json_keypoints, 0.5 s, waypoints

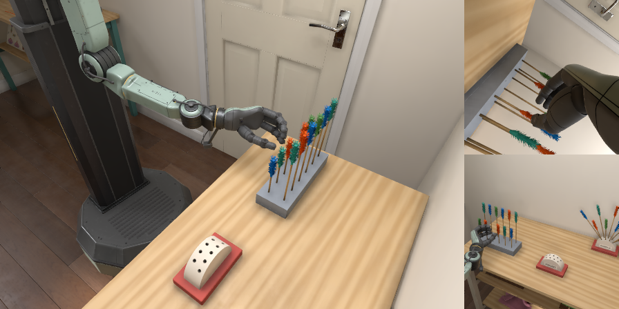R 640 204 901, 99 -6 -11, 6 100 3, 23, tips 19 35 149, 27 77 150, 5 77 150, -16 78 145. Base. Camera 1019 -400 1492, -50 54 -68, 74 68 1
{"arm": {"points": [520.5, 210.7, 913.9, 638.4, 182.6, 900.5, 640.9, 225.6, 901.8], "thumb": [19.5, 34.9, 148.9], "index": [27.1, 76.7, 149.6], "middle": [5.3, 77.5, 149.6], "ring": [-16.1, 77.9, 145.5]}, "base": [0.0, 0.0, 0.000]}

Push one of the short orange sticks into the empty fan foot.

{"arm": {"points": [562.2, 209.4, 908.7, 680.0, 181.2, 895.0, 682.5, 224.2, 896.3], "thumb": [19.6, 34.5, 148.4], "index": [27.1, 76.9, 149.6], "ring": [-16.1, 78.2, 145.5]}, "base": [0.2, 0.0, 0.000]}
